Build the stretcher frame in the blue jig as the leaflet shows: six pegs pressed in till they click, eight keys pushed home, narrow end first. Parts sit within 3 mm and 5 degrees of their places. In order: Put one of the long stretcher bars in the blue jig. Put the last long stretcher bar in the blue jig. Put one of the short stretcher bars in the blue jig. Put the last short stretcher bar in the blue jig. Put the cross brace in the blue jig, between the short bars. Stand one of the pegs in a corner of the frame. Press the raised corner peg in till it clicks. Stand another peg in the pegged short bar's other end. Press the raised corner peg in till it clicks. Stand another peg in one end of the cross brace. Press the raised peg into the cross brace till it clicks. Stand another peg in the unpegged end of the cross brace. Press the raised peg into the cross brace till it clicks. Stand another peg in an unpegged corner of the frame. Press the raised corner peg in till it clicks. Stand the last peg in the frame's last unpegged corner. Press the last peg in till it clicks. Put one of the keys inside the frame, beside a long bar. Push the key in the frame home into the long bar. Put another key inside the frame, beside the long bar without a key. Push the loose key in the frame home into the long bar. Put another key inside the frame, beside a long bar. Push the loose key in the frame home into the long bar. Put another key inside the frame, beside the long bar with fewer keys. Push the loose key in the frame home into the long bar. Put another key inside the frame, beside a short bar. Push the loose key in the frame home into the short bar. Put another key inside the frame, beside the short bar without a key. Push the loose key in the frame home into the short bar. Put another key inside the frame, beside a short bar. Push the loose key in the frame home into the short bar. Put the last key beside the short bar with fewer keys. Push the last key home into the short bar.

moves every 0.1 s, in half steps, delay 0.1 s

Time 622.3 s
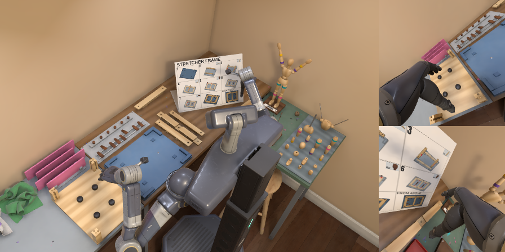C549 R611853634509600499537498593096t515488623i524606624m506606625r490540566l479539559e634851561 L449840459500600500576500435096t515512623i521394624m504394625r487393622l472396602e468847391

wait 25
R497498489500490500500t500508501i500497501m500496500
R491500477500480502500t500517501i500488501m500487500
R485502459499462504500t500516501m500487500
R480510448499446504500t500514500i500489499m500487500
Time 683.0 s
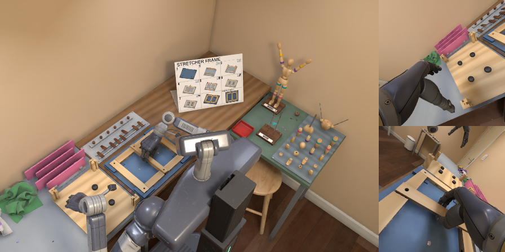C549 R480885526485597479436474427022t515528624i524565625m507566625r490542556l478542551e572863539 L422840427500600500576500435096t515512623i521394624m504394625r487393622l472396602e441847359

R502502499518500486500t503521493i498487496r500501500
R499508496524500479500e483464533
R498512493524500477500
R499508496516500485500
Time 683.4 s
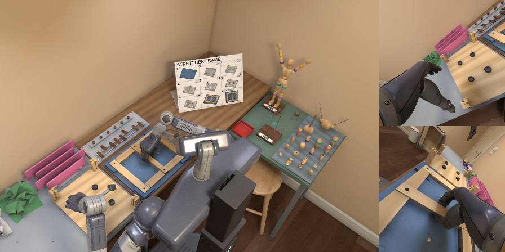C549 R480886527492599488435485426022t515528624i524566625m507566625r490542556l478542551e570859543 L421840427500600500576500435096t515512623i521394624m504394625r487393622l472396602e441847359

R501502496
hold
hold
Rt501511497i499494498m500495498
Rt500501500i500500501m500499500
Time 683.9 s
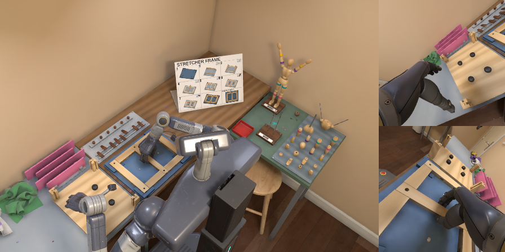C549 R480887526501600497434498425022t515528624i524565625m507566625r490543556l478542551e568856546 L421840427500600500576500435096t515512623i521394624m504394625r487393622l472396602e441847359

Rt500499500i500502500m500502500
Rt500498500i500503500m500503500
Rt500497500i500504500m500504500
Rt500492500i500508500m500507500r500499502l500499501
Rt500489500i500508500m500508500r500498504l501497503
Rt501488500r500499503l501498505
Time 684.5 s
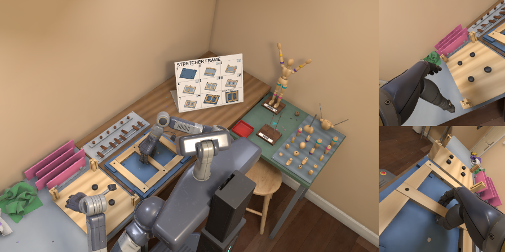C549 R480887526501600497434498425029t515525624i524570626m507570625r490543556l478542551e568856546 L421840427500600500576500435096t515512623i521394624m504394625r487393622l472396602e441847359

Rt501491500r500499506
Rr500499505
Rt500497501r500499505l500501503
R502498500i499500500r500500502
